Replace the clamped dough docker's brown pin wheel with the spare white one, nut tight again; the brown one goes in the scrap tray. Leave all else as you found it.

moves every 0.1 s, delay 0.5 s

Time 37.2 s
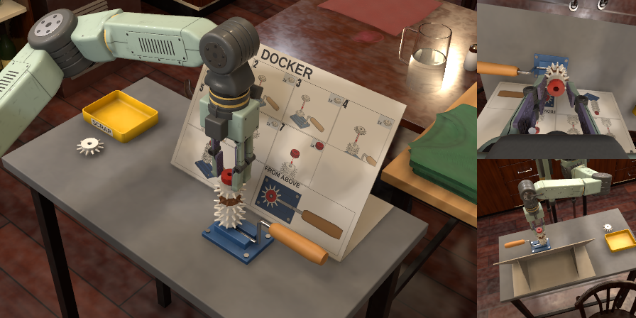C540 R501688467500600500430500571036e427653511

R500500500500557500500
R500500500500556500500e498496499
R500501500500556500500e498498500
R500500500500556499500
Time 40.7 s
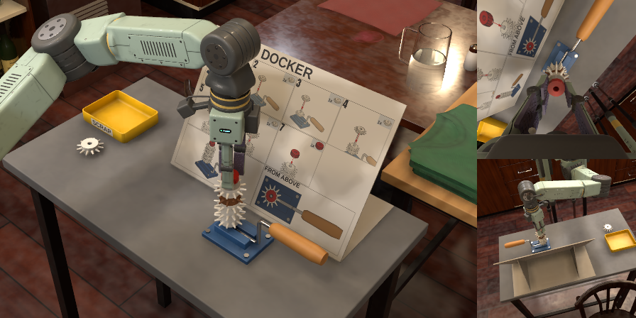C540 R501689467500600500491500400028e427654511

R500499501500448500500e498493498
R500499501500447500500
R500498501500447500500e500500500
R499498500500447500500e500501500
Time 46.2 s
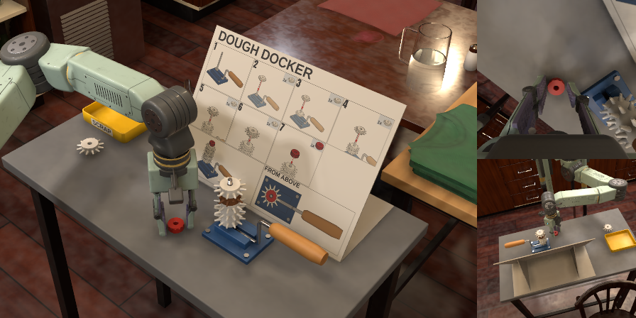C540 R476719469500600500599500514038e406670524

R518448499
R526453498500500500504
R536466496
R543481496
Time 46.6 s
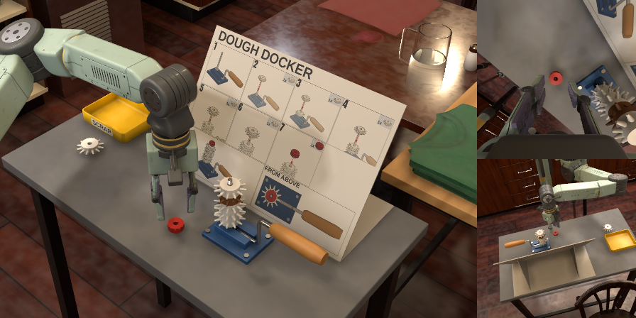C540 R477704469500600500599500514043e406657521

R541504496
R532522497
R519527499
R507522501
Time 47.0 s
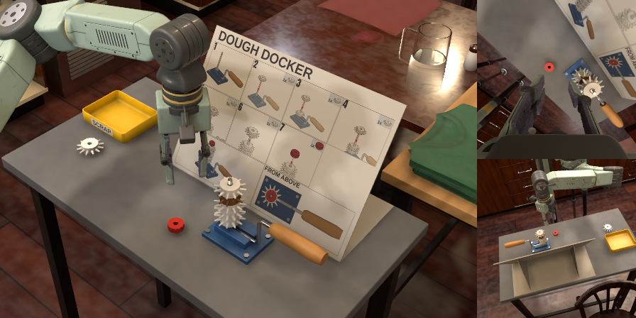C540 R486684468500600500599500514047e415647515

R501515501
R500511500500499499496
R500507500
R500504500
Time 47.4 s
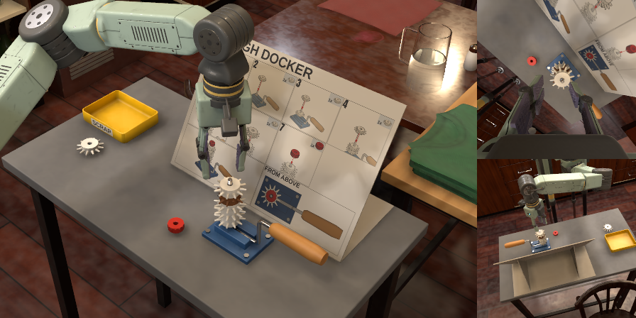C540 R501686466499600500599501514047e426649510

R500502500
hold
R500500500500500500487
R500500500
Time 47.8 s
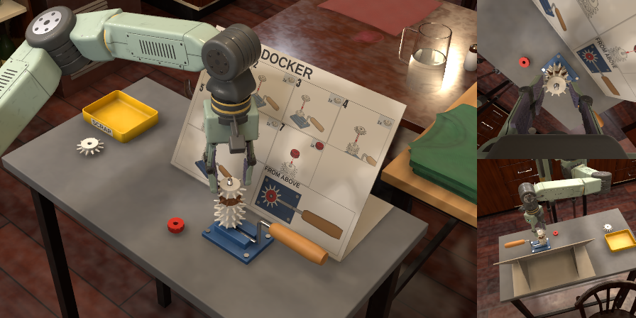C540 R501692467500600500599500514043e426651511

hold
hold
hold
R500500500500500500495
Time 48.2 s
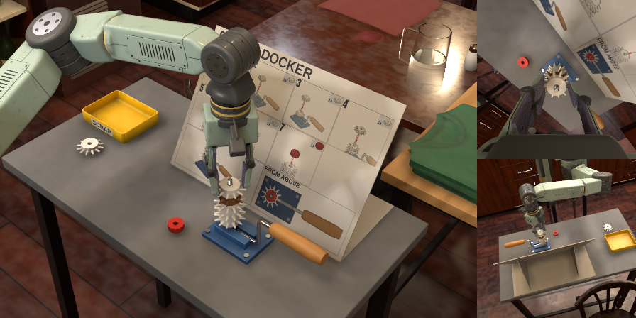C540 R501692467500600500599500515042e425652512

hold
hold
R500492500
R500483500
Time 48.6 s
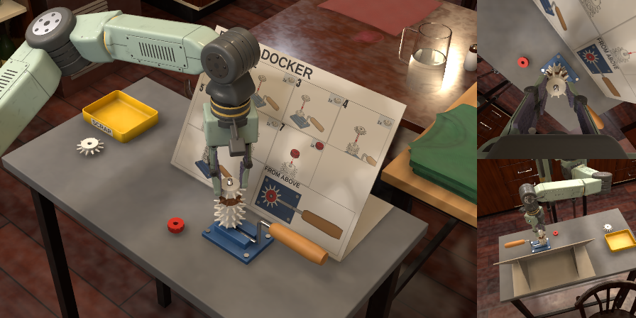C540 R501692467500600500599500515034e425652512

R500473500
R498470502
R487476510
R475488520
R468505527
R467519529
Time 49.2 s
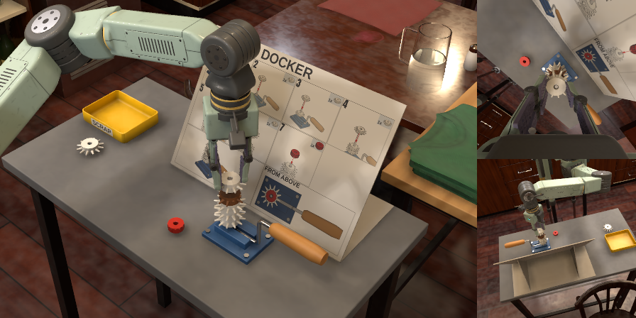C540 R501686467500600500599500515034e426649510

R469528526
R471532524
R473536523e464513514
R476539520e464506510
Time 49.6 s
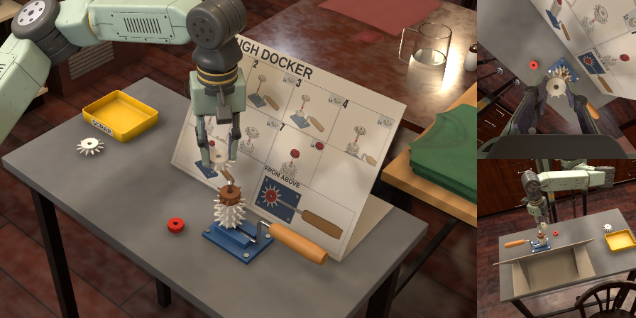C540 R493681474501600500599499515034e416647514

R479543517e470512509
R484543513e479519508
R491537508
R495530504
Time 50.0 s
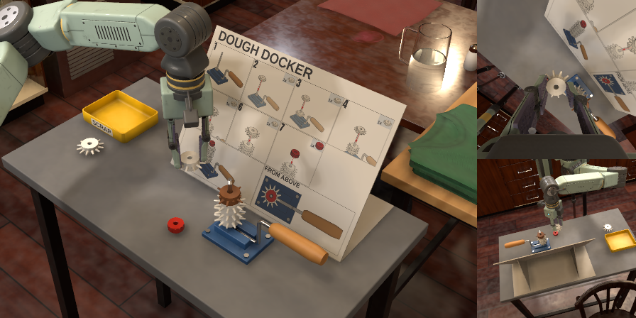C540 R481694484501600500599499515034e401655522

R498520501
R499514501
R500508500
R500506500
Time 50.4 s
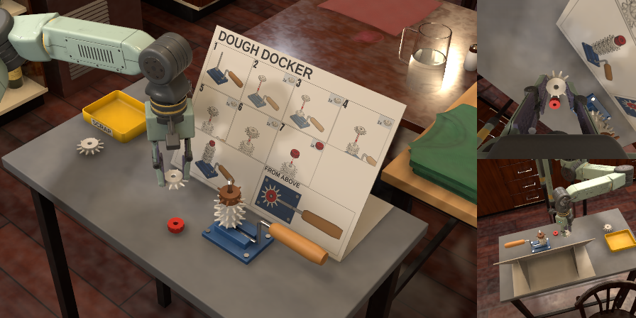C540 R474709489500600500599500515034e392659525

R500504500
hold
R500501500
hold
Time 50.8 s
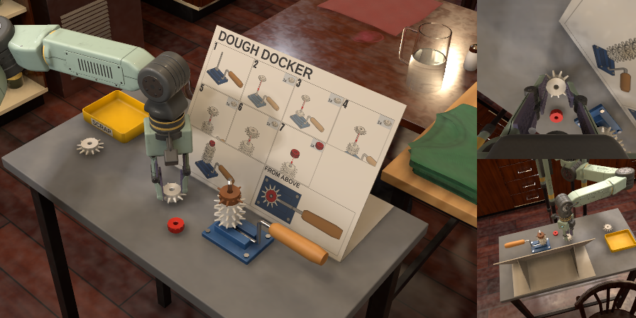C540 R473718490500600500599500515034e390664526

hold
R500500500500501500510
hold
hold
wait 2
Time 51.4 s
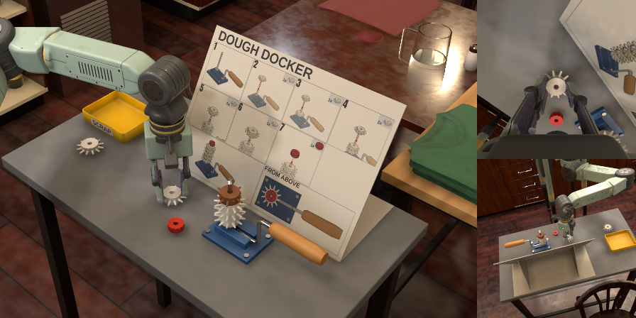C540 R473719490500600500599500515034e390664526

hold
hold
hold
R500494500
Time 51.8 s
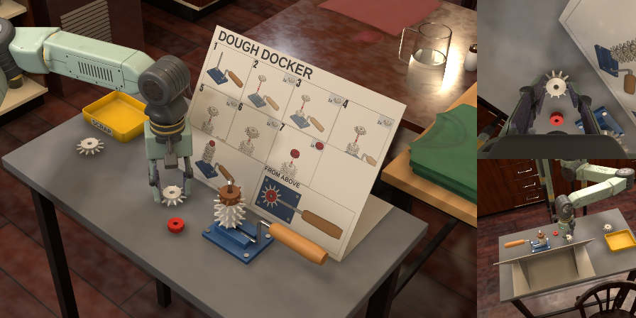C540 R473719490500600500599500514044e390665526

R501485499
R504472497
R508462494
R514458488
R521458483500500500503
R527460478
R531466475
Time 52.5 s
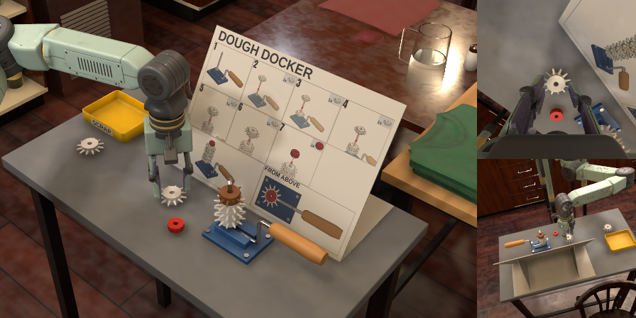C540 R474713489500600500599500514044e391661525

R533471471
R536476470
R535488471
R532501473
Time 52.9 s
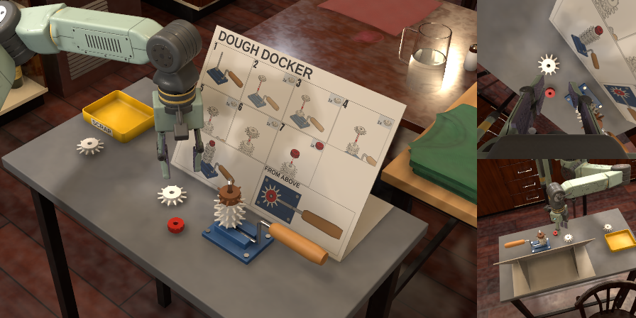C540 R482695483500600500599500514047e401652521

R521515483
R509524494
R500523500500500500500
R499516501
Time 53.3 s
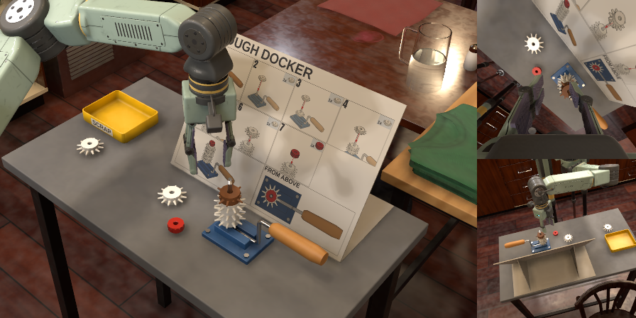C540 R496686471500600500599500514047e419645512

R500510500
R500507500500500500496
R500505500
R500503500
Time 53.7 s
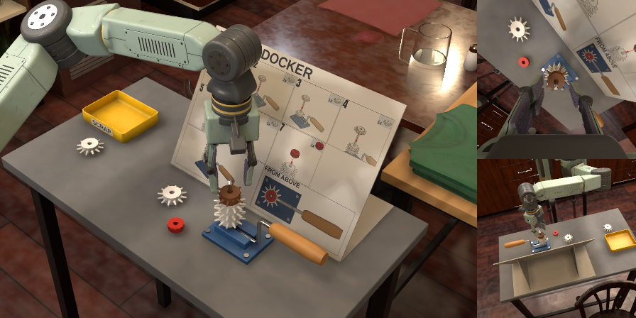C540 R502693467500600500599500514047e425648511

hold
hold
R500500500500500500486
hold
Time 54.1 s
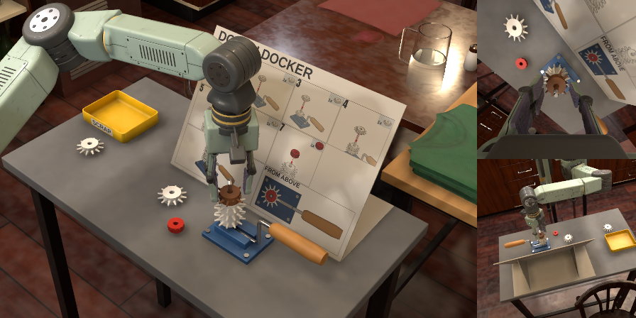C540 R501697467499600500599501514043e425650511

hold
hold
hold
hold
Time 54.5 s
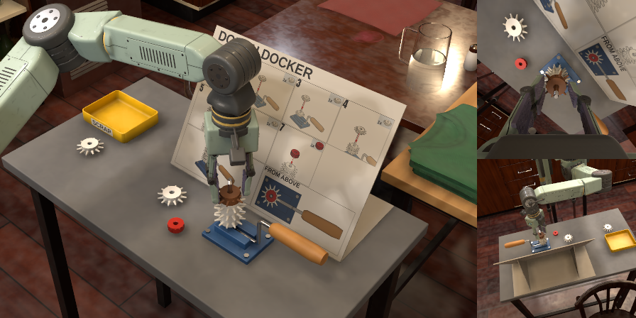C540 R501697467500600500599500514039e425650511

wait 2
R500494500
R500487500
R500478500
R500473500
R500470500
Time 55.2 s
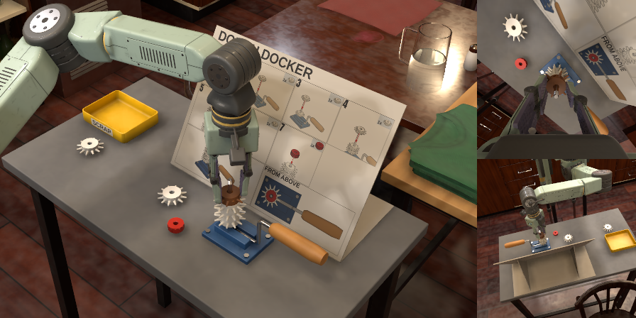C540 R501697467499600500599500514034e425650511

R498470503
R488478516
R477490532
R470500542
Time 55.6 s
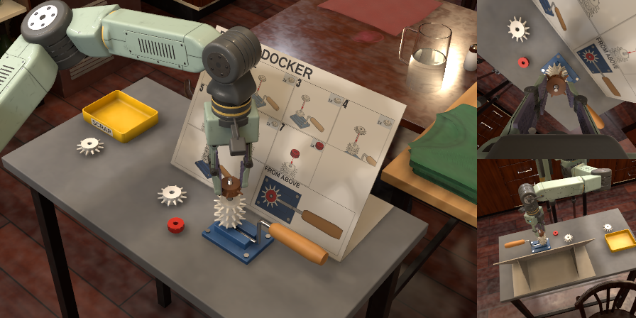C540 R501689467500600500599500514034e424646510

R468505544
R468509544
R469510544
R469511544
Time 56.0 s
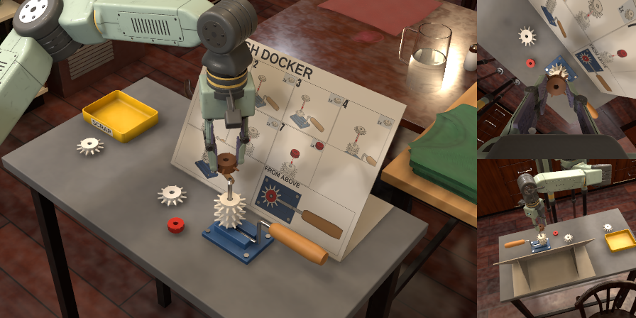C540 R497680473500600500599500514034e419643511

R469511544
R469513543
R469513543e459506505
R469514543e457498500
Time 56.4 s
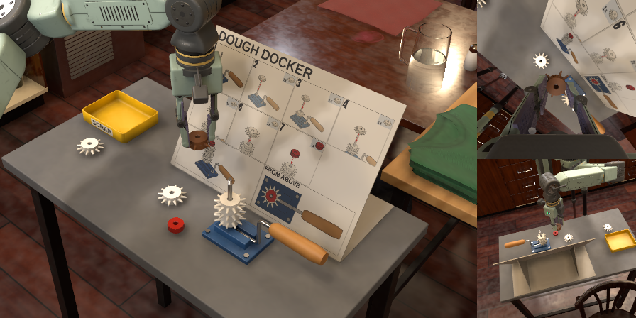C540 R484683491500600500599500514034e402648519

R469513543
R469515543
R470516542
R470516541e468500495
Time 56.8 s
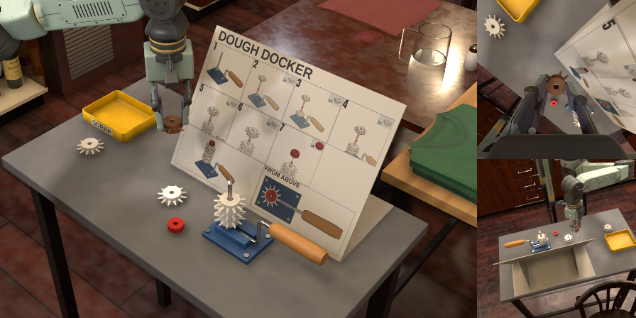C540 R471688509500600500599500514034e385653523

R470516542e469497493
R470517542e472504495
R470520542
R472524539
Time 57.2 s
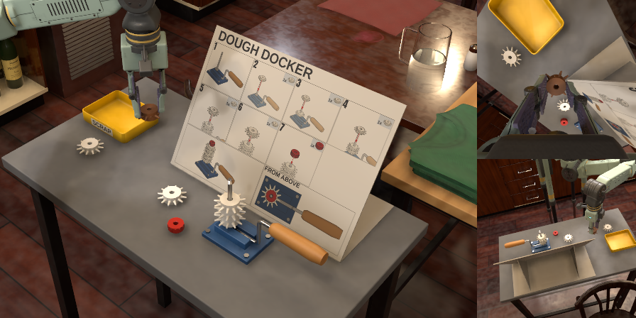C540 R458694527500600500599500514034e370656523

R476526533
R485528521
R495525507
R500520500
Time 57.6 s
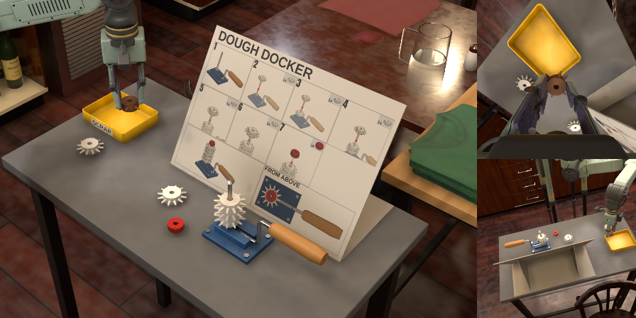C540 R445702545500600500599500514034e359658521

R501513499
R500509500500499499500
R500506500
R500504500
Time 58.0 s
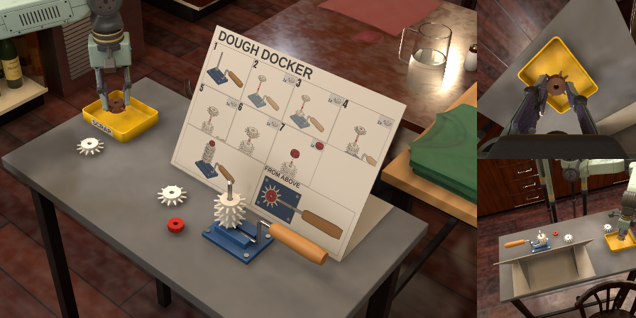C540 R438713554500600500599500514034e355664522

hold
R500501500
hold
hold
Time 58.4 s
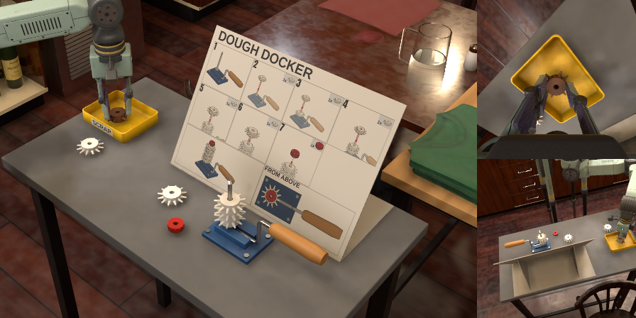C540 R438717554500600500599500515034e354666522

R500501500500500500510
hold
hold
hold
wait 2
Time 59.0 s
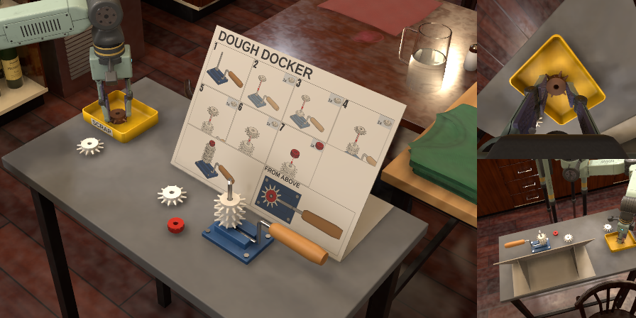C540 R438718554500600500599500515034e354667522

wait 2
R500497500
R500493500
R500489500
R500486498
R494480488
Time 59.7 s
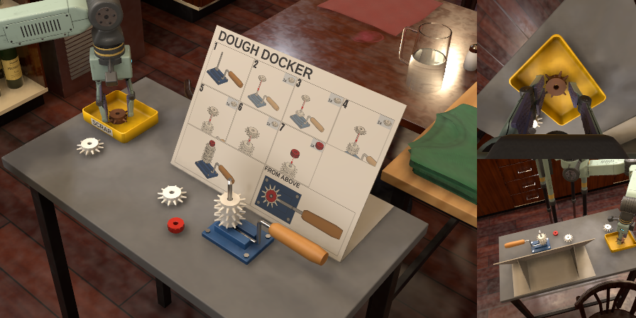C540 R438718554500600500599500515044e354667522

R488475476500500500503
R482479464
R479489458499501501503
R479501458
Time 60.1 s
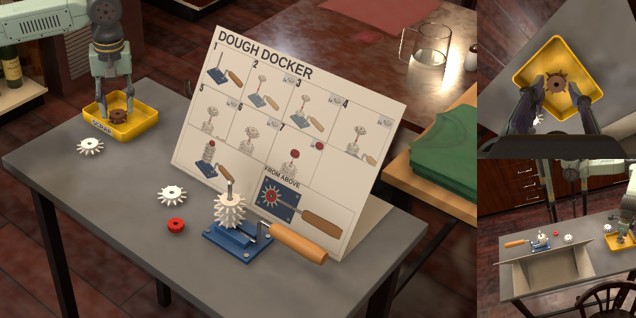C540 R438714553500600500599499515044e354665521

R481508462
R486513473
R492515484
R497514494
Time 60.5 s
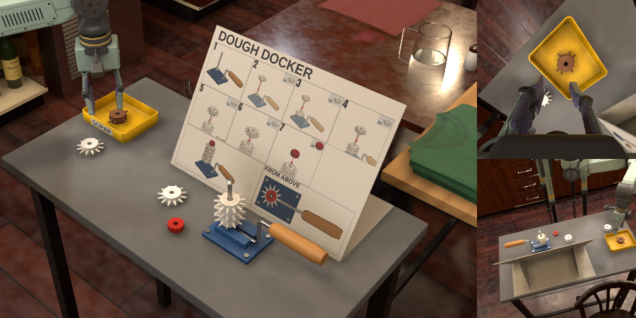C540 R432706540500600501599500514048e345661517

R499511498
R500507500
R500505500
hold
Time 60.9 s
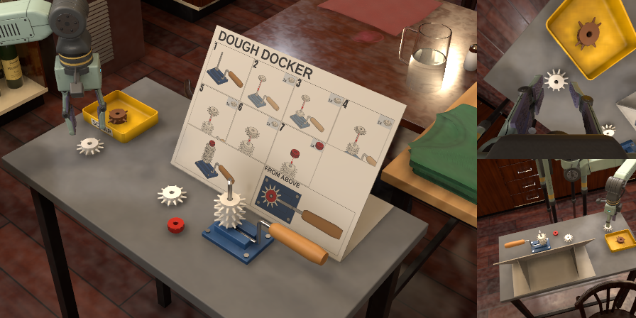C540 R426710529500600500599500514048e338662513

hold
hold
R502504499
R504509499
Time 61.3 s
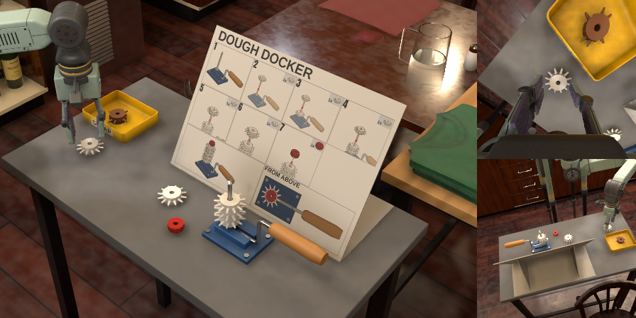C540 R426714528500600500599500514048e337664514

R503511499
R501509500500500500495
R500506500
R500504500
hold
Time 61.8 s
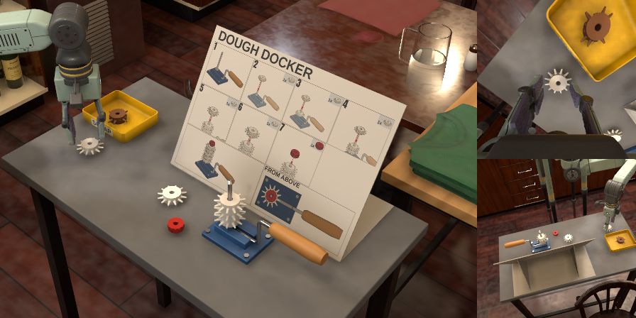C540 R426715528500600500599500514048e337664514

hold
R500500500500500500486
hold
hold
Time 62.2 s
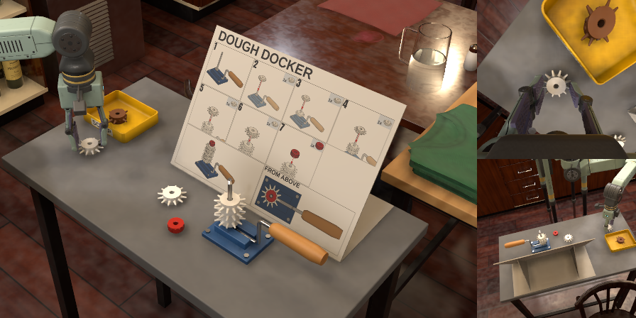C540 R427719528500600500599500514043e338666514

hold
hold
hold
R500493500
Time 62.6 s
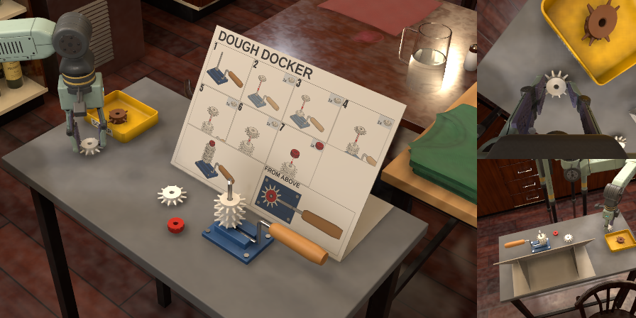C540 R427719528500600500599500514036e338666514

R502485499
R511476491
R523472481
R533471473501500500500
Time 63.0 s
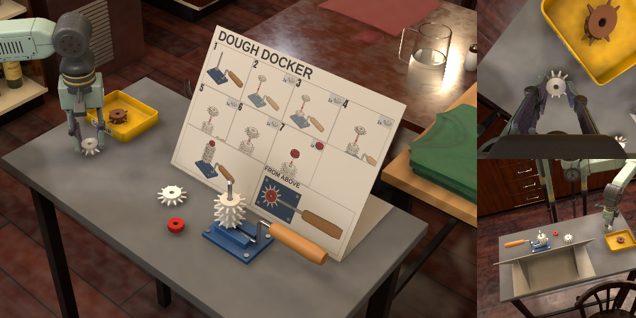C540 R427719528500600500599500514034e338666514

R536475470
R537478469
R538478468
R540479468
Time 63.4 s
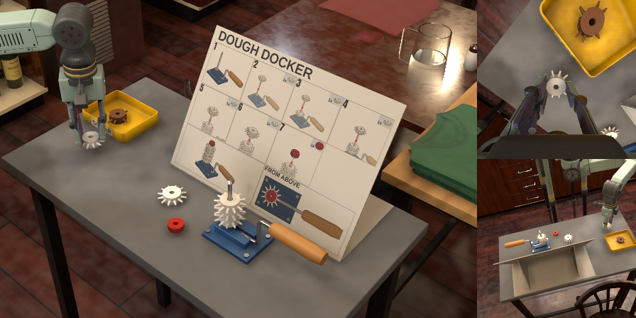C540 R431710524500600500599500514034e342661516

R539480468
R540480467
R540481467
R541482467e550496501
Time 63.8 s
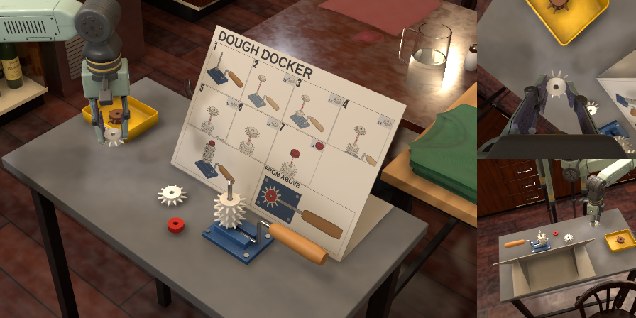C540 R447700511499600501599500514034e358652519

R540483467e550499499
R540484467
R540484466
R540485467500500499500e548496488
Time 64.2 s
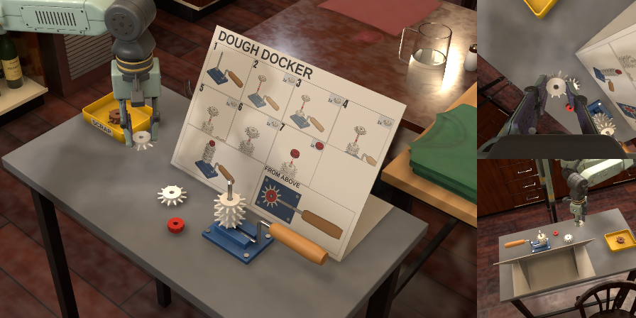C540 R463692498499600501599501514034e377644520

R541486466e551504487
R539490468e547502484
R535493470
R528498476
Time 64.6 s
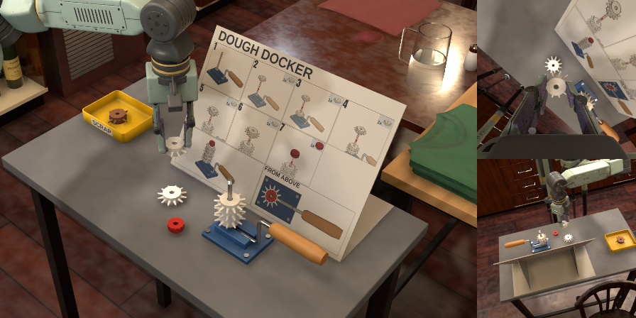C540 R480685484499600500599501514034e399641517

R518504485
R509508494
R503508499
R500507500
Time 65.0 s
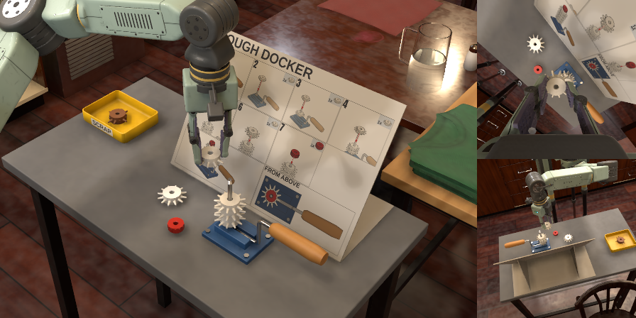C540 R497680471499600500599501514034e419641510

R500505500
hold
hold
hold
